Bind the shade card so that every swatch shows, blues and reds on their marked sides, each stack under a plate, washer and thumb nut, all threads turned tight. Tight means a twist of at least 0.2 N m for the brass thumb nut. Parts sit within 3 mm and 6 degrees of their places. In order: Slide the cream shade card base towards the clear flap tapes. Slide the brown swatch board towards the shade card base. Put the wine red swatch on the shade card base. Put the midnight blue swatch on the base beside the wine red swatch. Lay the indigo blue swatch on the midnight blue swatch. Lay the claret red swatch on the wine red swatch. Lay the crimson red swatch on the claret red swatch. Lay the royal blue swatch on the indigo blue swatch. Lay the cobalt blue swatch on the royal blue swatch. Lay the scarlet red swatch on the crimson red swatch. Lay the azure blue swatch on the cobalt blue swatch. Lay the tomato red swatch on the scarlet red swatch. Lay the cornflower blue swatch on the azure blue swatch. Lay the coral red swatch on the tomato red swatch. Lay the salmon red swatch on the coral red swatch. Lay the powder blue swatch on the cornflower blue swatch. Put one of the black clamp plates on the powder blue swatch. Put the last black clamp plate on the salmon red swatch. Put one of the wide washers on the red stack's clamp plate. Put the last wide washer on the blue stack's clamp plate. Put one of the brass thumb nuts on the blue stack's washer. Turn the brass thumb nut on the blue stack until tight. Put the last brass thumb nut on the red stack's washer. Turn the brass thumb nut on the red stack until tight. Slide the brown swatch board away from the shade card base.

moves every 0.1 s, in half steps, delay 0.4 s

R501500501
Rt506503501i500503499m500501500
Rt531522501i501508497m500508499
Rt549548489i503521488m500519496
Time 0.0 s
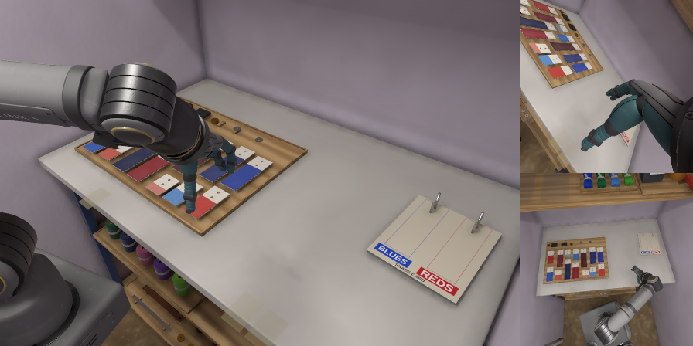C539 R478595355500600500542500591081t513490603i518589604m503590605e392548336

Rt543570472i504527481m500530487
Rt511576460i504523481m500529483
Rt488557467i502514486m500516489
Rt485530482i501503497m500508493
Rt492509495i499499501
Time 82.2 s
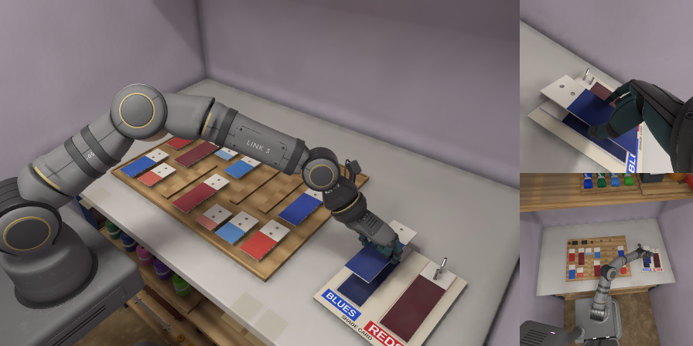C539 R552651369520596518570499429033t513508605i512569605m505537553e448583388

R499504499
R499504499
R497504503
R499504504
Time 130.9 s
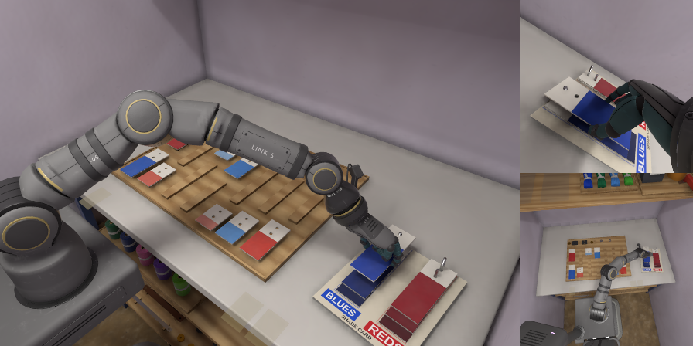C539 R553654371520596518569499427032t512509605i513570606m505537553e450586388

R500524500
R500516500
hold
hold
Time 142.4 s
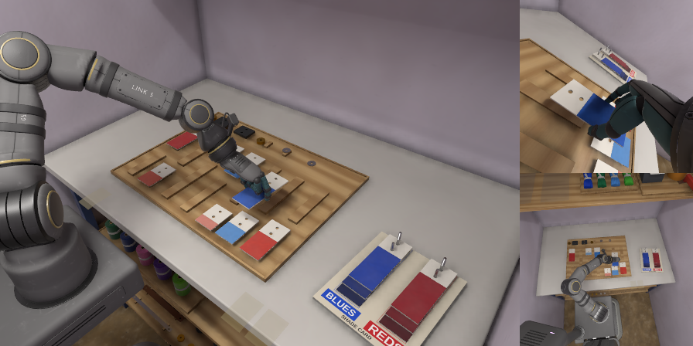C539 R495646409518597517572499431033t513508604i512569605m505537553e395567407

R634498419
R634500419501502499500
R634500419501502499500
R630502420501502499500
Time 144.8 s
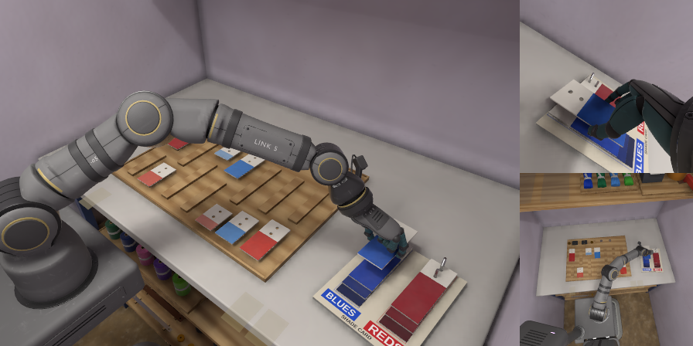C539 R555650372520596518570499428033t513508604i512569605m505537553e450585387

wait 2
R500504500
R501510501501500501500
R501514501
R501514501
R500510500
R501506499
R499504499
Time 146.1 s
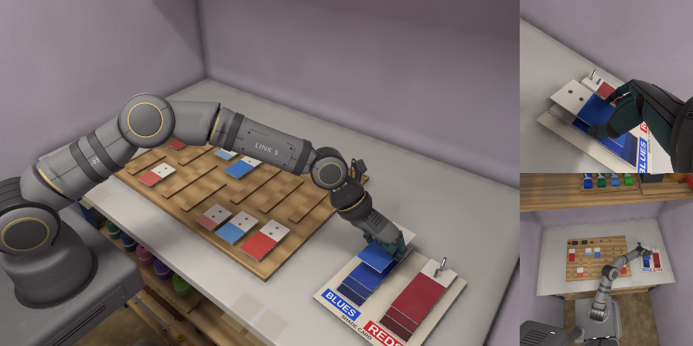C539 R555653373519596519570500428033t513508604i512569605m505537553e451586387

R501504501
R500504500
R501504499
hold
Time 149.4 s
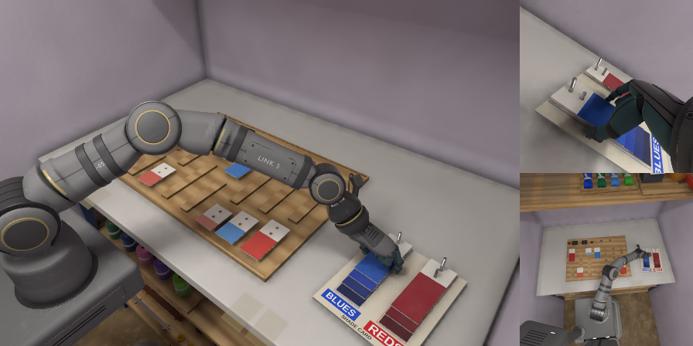C539 R555662373519596519570500428041t513503604i512576605m505537555e452590388

R483442517
R465426536
R441428560501498499500
R418446582
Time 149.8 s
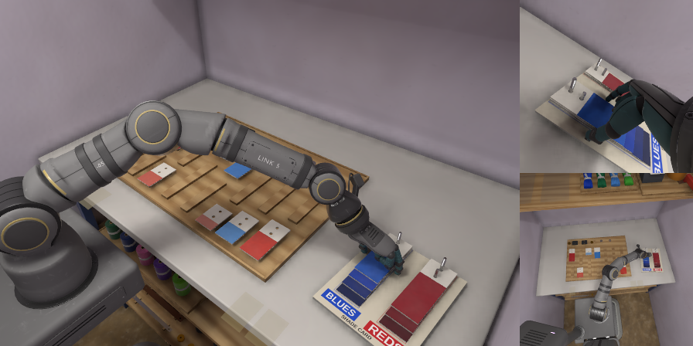C539 R555661373519596519570500428043t513501604i512577605m505537561e452590388

R401468599501498499500
R393486608501498499500
R390494611
R389498609500496500500
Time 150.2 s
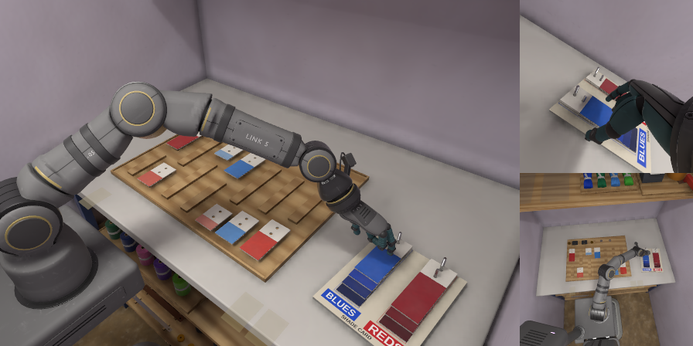C539 R549650378519596519570500429044t513501604i512577605m505537562e447583391

R390500611
R389500609500496500500
R390500611501498499500
R390500611
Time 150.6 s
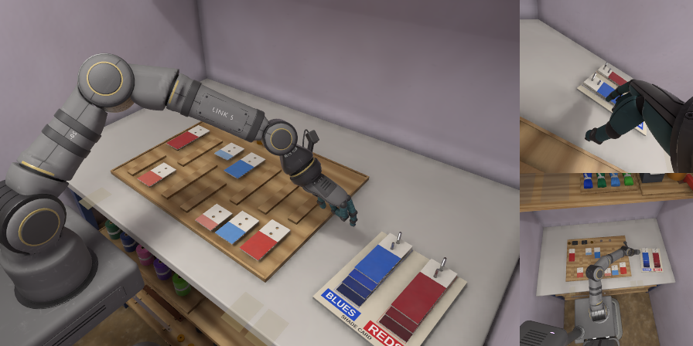C539 R533648395520596520571500429044t513501604i512577605m505537562e432575400

R390500611501498499500
R390500611
R389500609501498499500
R390500611501498499500
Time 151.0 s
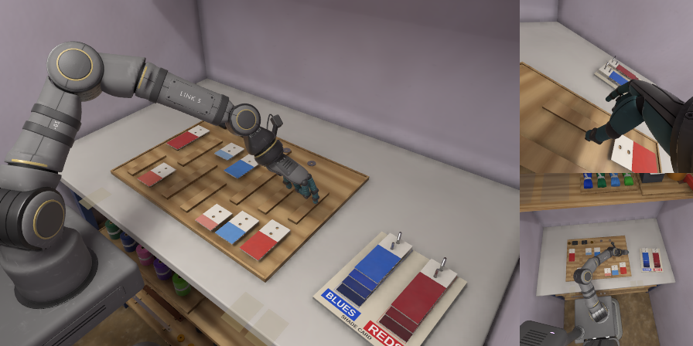C539 R516648412521596521572499431044t513501604i512577605m505537562e416572408

R392500609
R392500609503496500500
R392500609
R390500611
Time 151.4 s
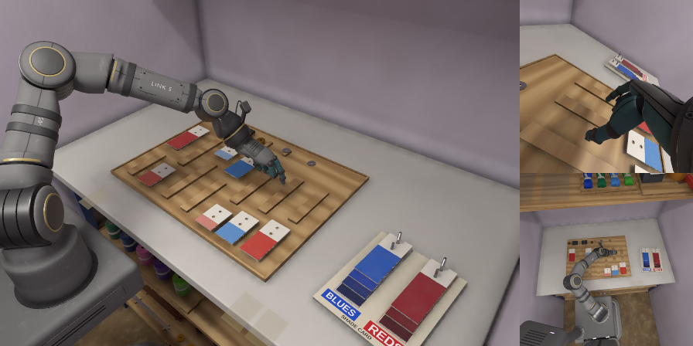C539 R498648430522595522573499431044t513501604i512577605m505537562e400573413

R390500611501498499500
R390500611
R390500608501498499500
R392500609
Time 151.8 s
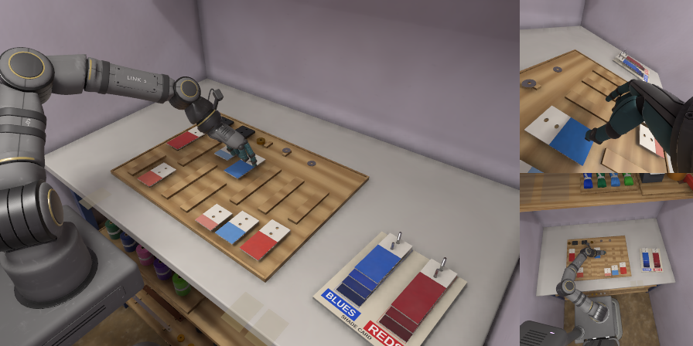C539 R481647447522595523574499432044t513501604i512577605m505537562e388576414

R392502609501496499500
R392504609
R393508608
R397518604503498500500
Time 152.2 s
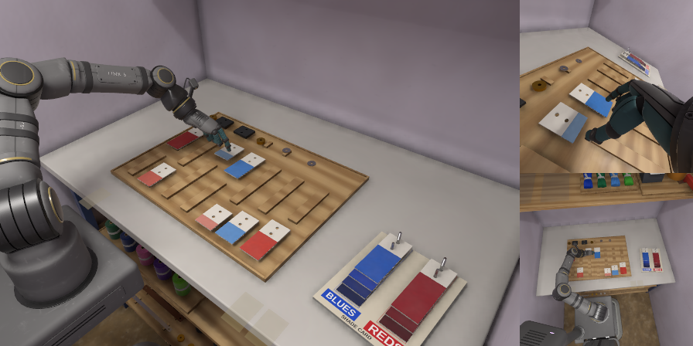C539 R464647464523594524574499433044t513501604i512577605m505537562e380581415

R413530588
R434544564
R461544540501498501500
R480538520
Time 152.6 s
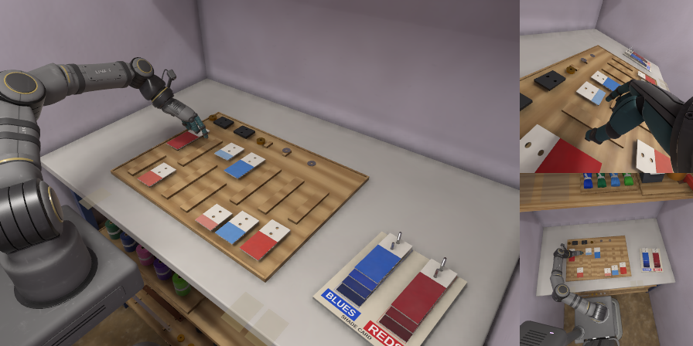C539 R446648482523594524575498434044t513501604i512577605m505537562e377588418

R494524509500498500500
hold
R500504500
hold
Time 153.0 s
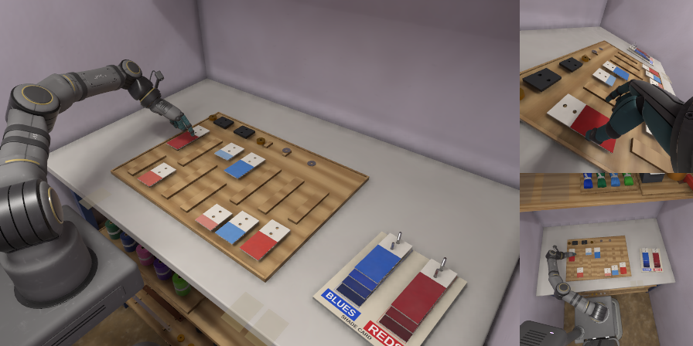C539 R436654492523594525576499434044t513501604i512577605m505537562e379597422

hold
hold
hold
R503498497
hold
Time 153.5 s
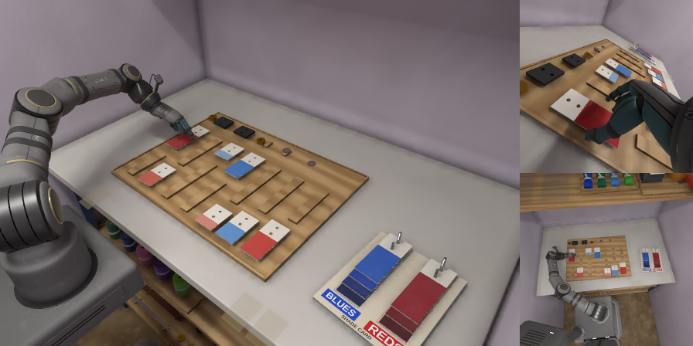C539 R435657493523594525576499435044t513501604i512577605m505537562e379600422

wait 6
R501508499
R501516499
R503524497
R501526499
R501522499
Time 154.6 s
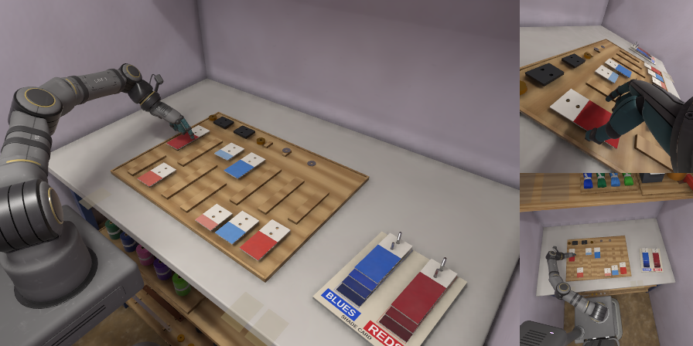C539 R435657492523594525576499435044t513501604i512577605m505537562e379599422

R501518499
hold
hold
hold
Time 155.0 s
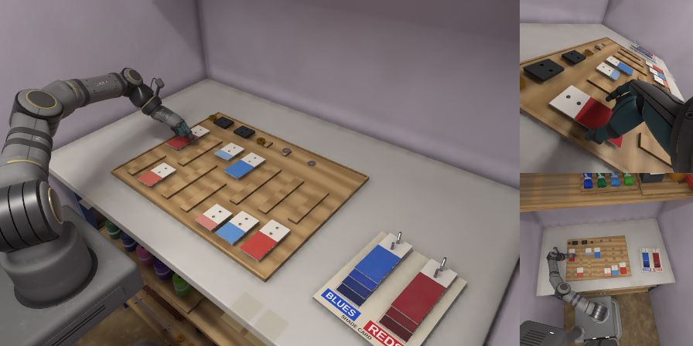C539 R436660492523594525576499435044t513501604i512577605m505537562e379601423

hold
Rt500503500i500497500
Rt500508500i500495500
Rt500505500i500495500
Rt500504500i500495500
Rt500503500i500495500
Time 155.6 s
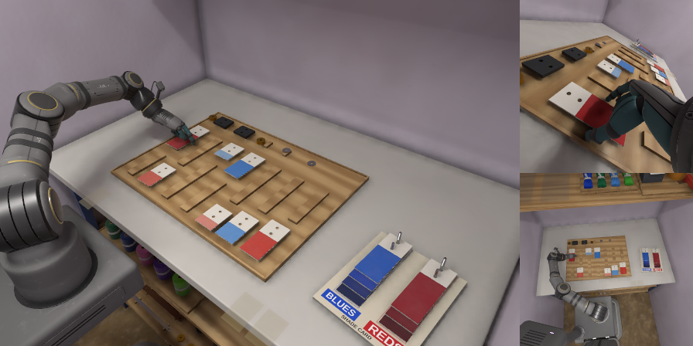C539 R436662492523594525576499435044t513501604i512577605m505537562e379602423

Rt500503500
Rt500502500
Rt501508500i501491500m500500498
Rt501514499i502486499m500500497
Rt501515499i502485499
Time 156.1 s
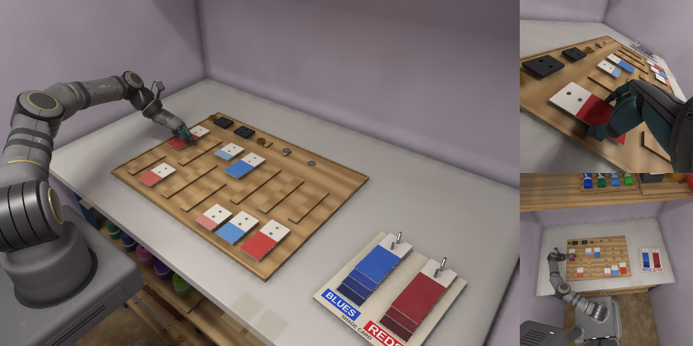C539 R436662492523594525576499435034t513507604i512571605m505537562e379602423

Rt501517498i501484498m500500497
hold
Rm500500497
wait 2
R503484500m500500498
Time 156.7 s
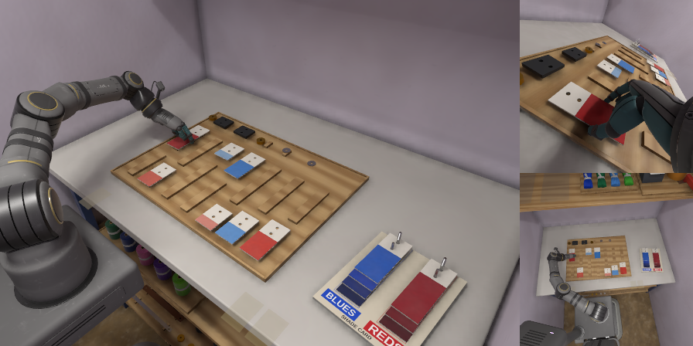C539 R436662492523594525576499435032t513508605i513569605m505537559e379602423

R503468500
R503446500
R501432499t500516498m500500498
R501428499
R501434499
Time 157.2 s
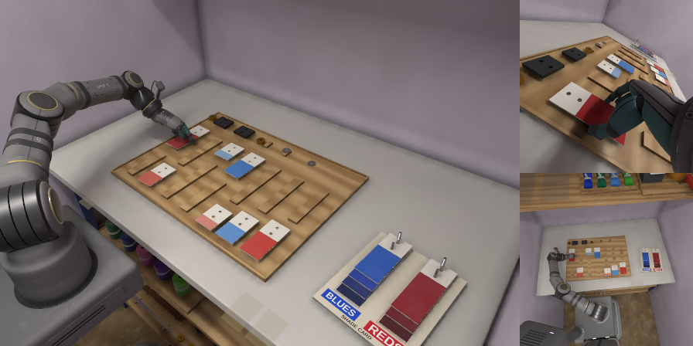C539 R436661492523594525576499435032t513508604i513569605m505537556e379602423

R501454499
hold
R501490499
hold
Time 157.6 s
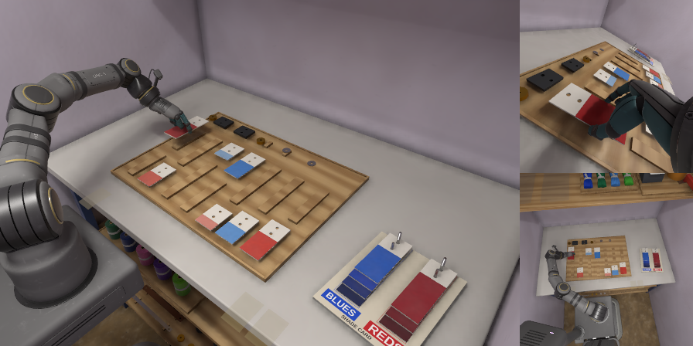C539 R436651492523594525576499435032t513508604i513569605m505537553e379597422

hold
B500499500
B500492500
B500478500
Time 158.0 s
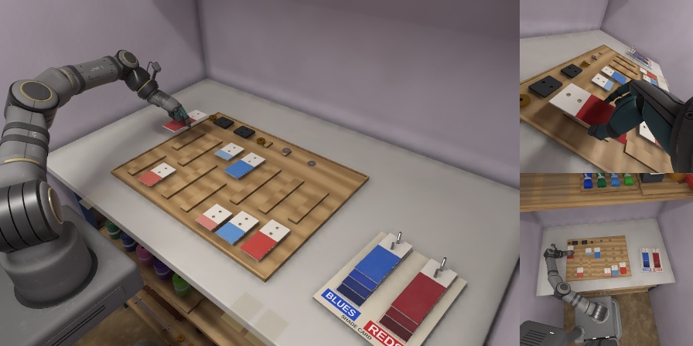C539 R436647492523594525576499435032t512508604i513569605m505537553e380595421

B500461500
B501448500
B501440500
B501438500
B500441500
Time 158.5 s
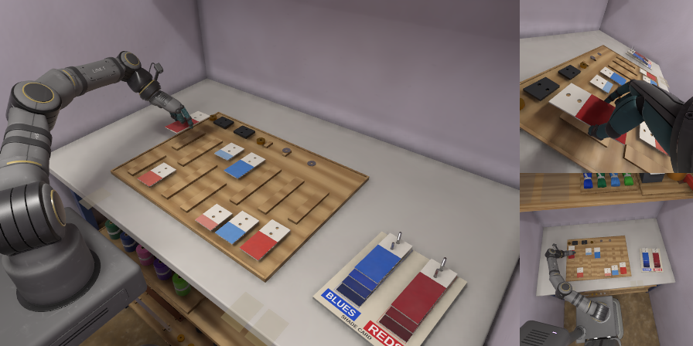C539 R439647489523594525576498435032t512508604i513569605m505537553e382595419

B500449500
B500461500
B500476500
Rt502516499m500501499
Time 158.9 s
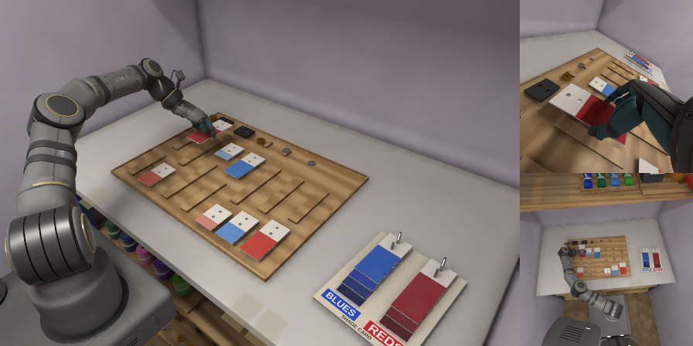C539 R458647474523594525576499435032t512508604i513569605m505537553e399595405

hold
hold
hold
hold
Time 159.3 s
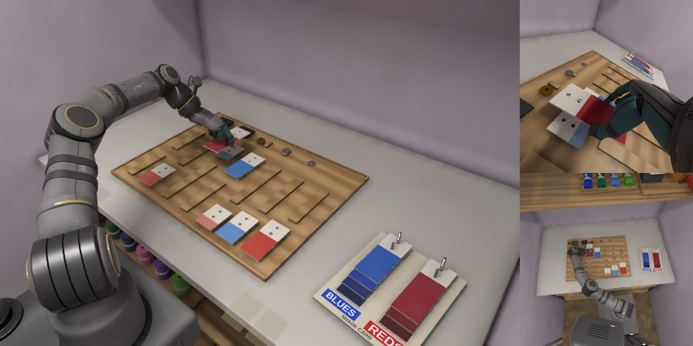C539 R469647465523594525576499435032t512508604i513569605m505537553e412595394

hold
hold
R517498483
R534498466
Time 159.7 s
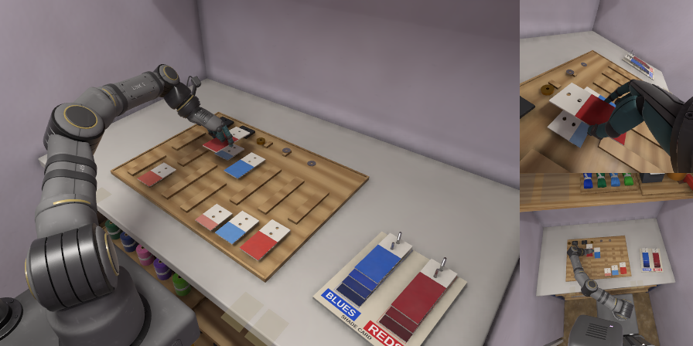C539 R468647465523594525576499435033t513508605i513569605m505538552e412595394

R558498439500502500500
R576498418
R590500401501502499500
R598498392501502499500
R601498389
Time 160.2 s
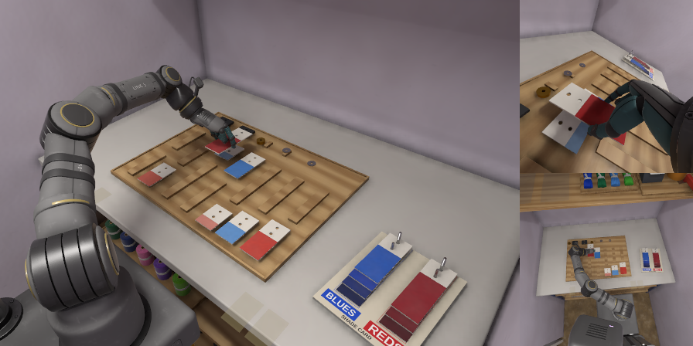C539 R471647463523594525576499435033t513508605i513569605m505538552e412593393

R603498388500504500500
R604500386
R604500386500504500500
R606500388
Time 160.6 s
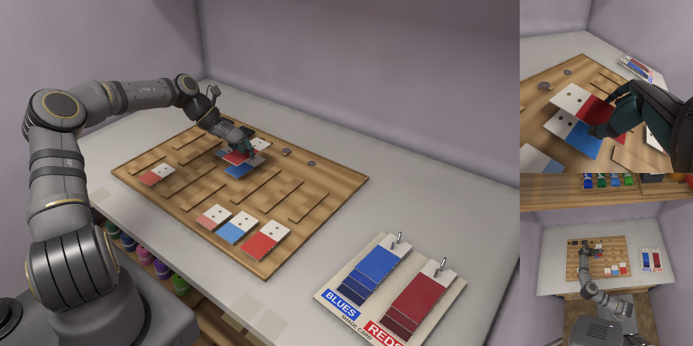C539 R485647448524594526575499434033t513508605i513569605m505538552e409586389

R606498388500504497500
R604498389t500516498
R603498388501504499500
R603500388
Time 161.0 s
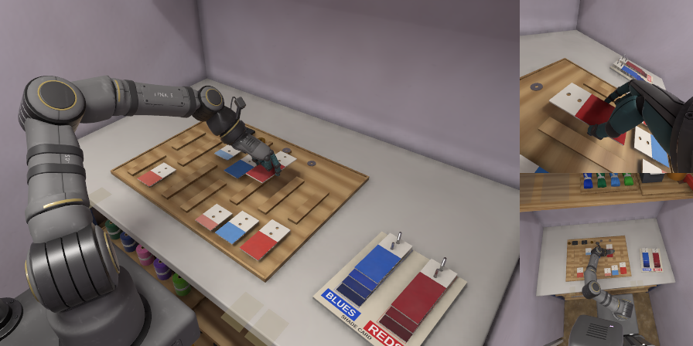C539 R501647431524594526574499433033t513508605i513569605m505538552e412579386

R603500388501502499500
R603498388501502499500
R604498389
R606498388501504499500
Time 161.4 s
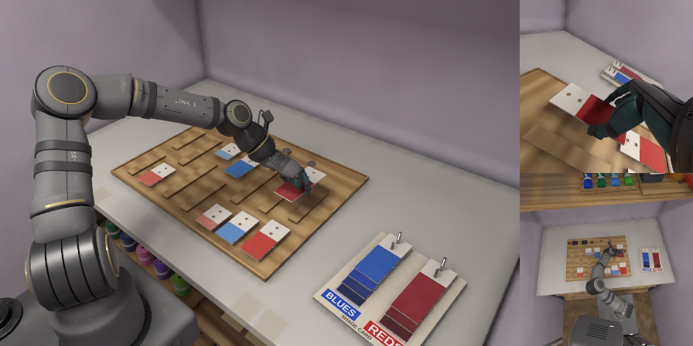C539 R517647413525593526573499432033t513508605i513569605m505538552e419574385

R606498388
R603498388
R603498388501504499500
R603498388
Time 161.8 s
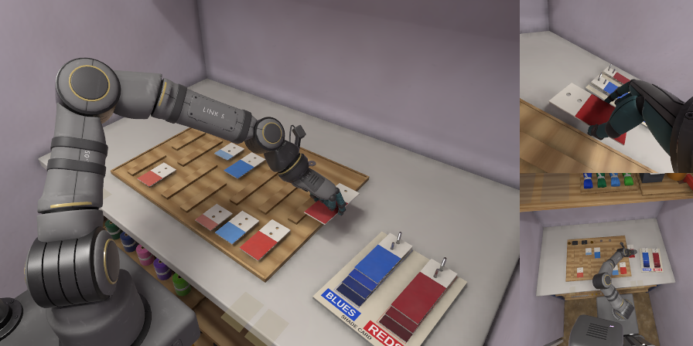C539 R533647396526593526573499431033t513508605i513569605m505538552e430570383

R604498389
R601500392500502497500
R594500396
R580504411
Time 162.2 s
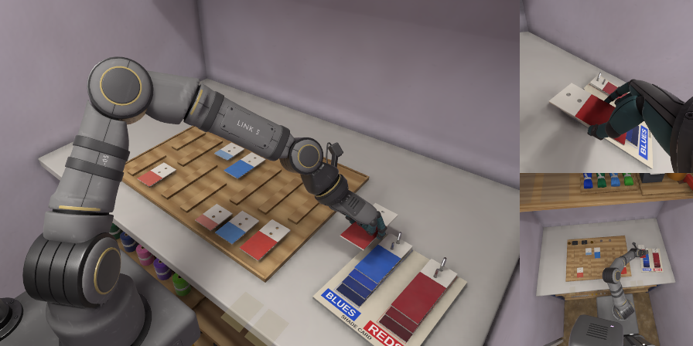C539 R549647379526593526571499430033t513508605i513569605m505538552e445568379

R563508430501502499500
R541512456
R521514479
R508514491
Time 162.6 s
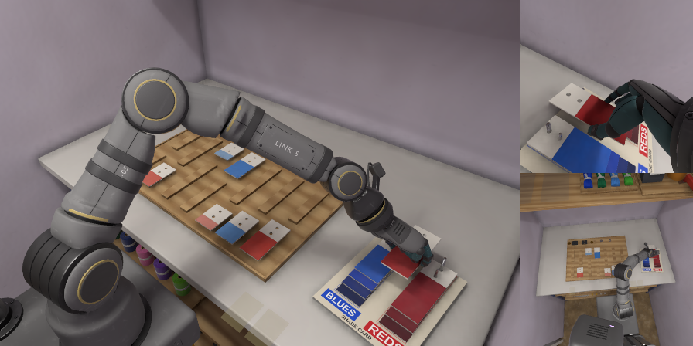C539 R565647362527593526570499429033t513508605i513569605m505538552e460569371

R501512499
hold
hold
hold
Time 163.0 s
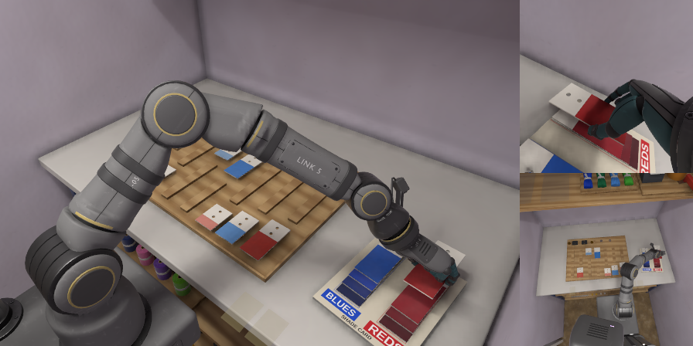C539 R572649355528593526570499429033t513508605i513569605m505538552e468571365

R500500500
hold
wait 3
R499500501
hold
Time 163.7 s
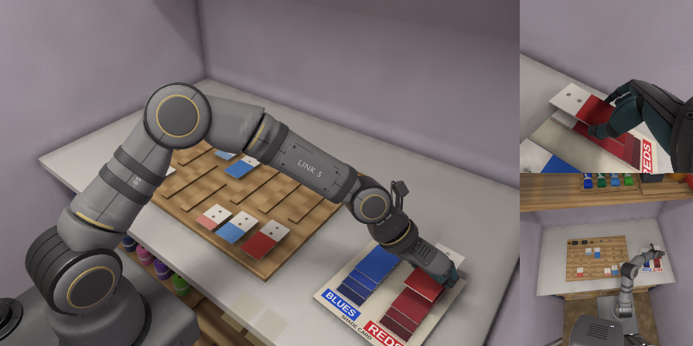C539 R572650355528592526570499428033t513508605i513569605m505538552e469572366

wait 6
R499500499
R496502499499502501500
R496504499
R497506500
R500508500
R501510501
R503510500
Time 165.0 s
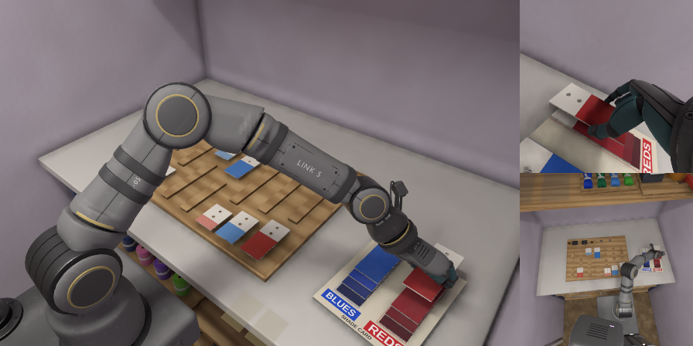C539 R571650355528592526570499428033t513508605i513569605m505538552e469572366

R501508499
R500506497
R499504499
R497504500
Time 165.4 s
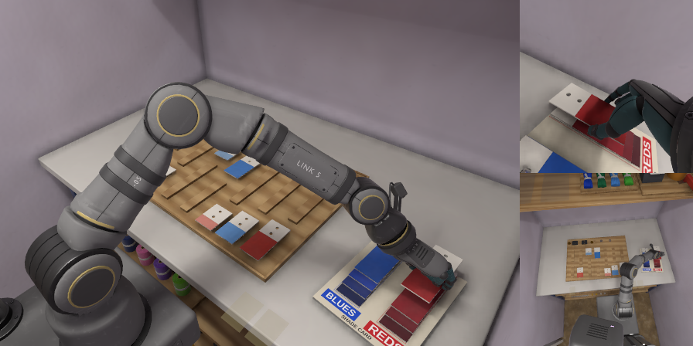C539 R571651355528593525569499428033t513508605i513569605m505538552e469572367

R497504503
R500504503
R501504501
R501504499
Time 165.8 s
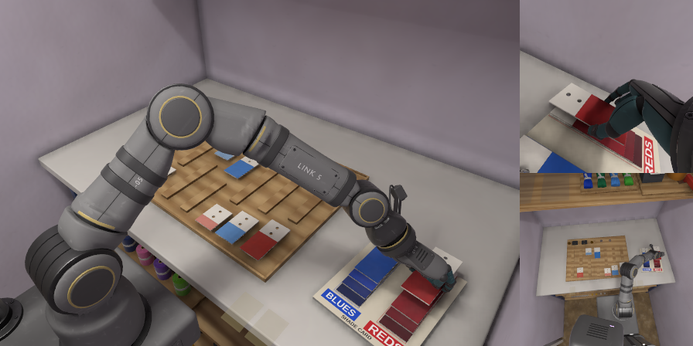C539 R571653355528593525569499428033t513508605i513569605m505538552e470573367

R501504499
hold
hold
hold
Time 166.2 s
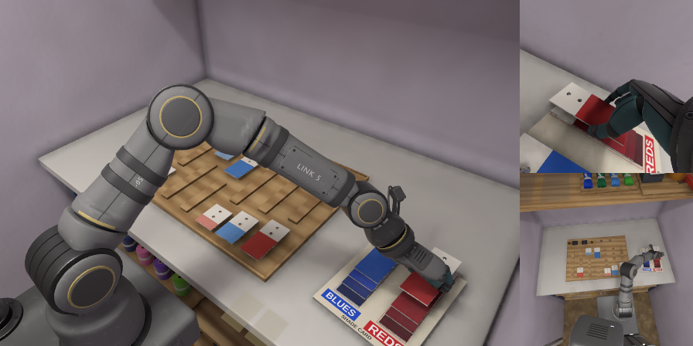C539 R571653355528593525569499428033t513508605i513569605m505538552e470573367

R500504500
R500508500
R500514500
R500520500
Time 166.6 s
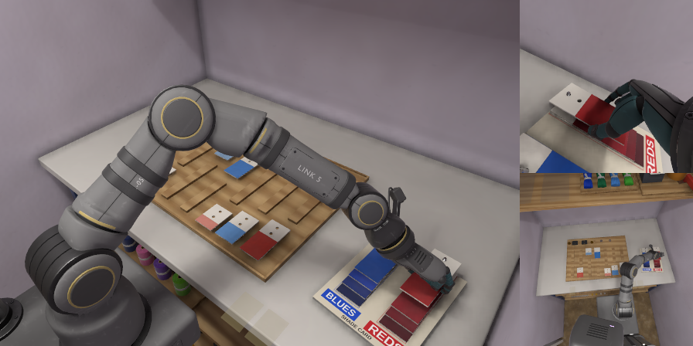C539 R571654355528593525569499428033t513508605i513569605m505538552e470573367

R500526500
R500530500
R501528501
R501522501
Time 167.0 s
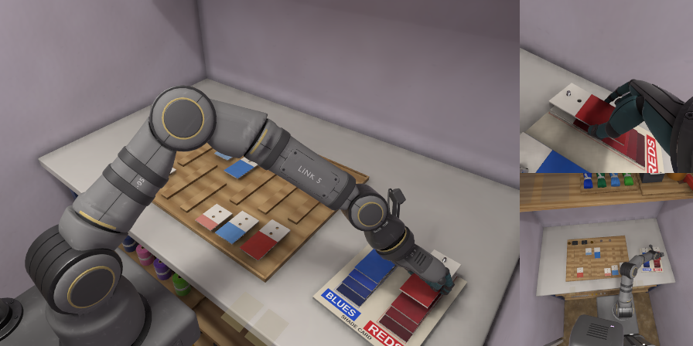C539 R571655355528593525569499428033t513508605i513569605m505538552e470574367

hold
hold
hold
hold
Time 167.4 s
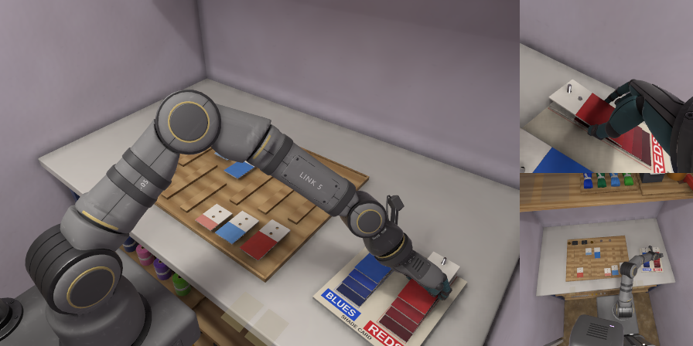C539 R571659355528593525569499428033t513508605i513569605m505538552e472576368

Rt500508500i501492500
Rt500499500i500499500
Ri500501500
Rt500499500i500502500
Rt500498500i500502500
Rt500497500i500502500
Rt500494500i500506500m500499504
Rt500496500m500498506
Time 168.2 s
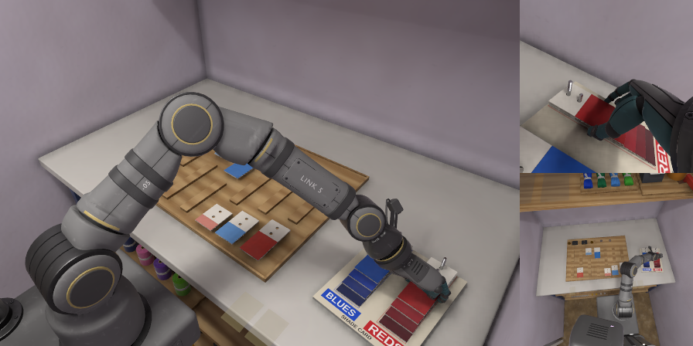C539 R571661355528593525569499428036t513506605i513571605m505538552e472577368

Rm500499507
Rm500500506
R499488501
R496466504m500500503
R483444517
R463428540499500501500
